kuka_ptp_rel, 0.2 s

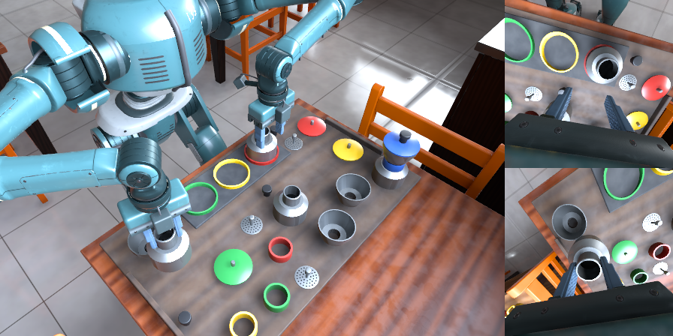R joints 101 63 -97 116 -84 90 -112, 404 -268 165, 0 0 -100, 26 96 0, 41. L joints 107 33 -106 123 -81 77 -93, 343 93 138, -1 0 -100, -1 100 0, 60. Torso joints 334. Base. Camera 785 -415 793, -46 46 -76, 71 70 0

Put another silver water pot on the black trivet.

R: PTP_REL {A1 1.76, A2 -3.12, A3 -0.42, A4 6.23, A5 1.66, A6 -0.79, A7 9.19}
R: GRIP(31.3)
L: PTP_REL {A1 -0.24, A2 -5.24, A3 -0.05, A4 -10.78, A5 2.32, A6 0.25, A7 -5.87}
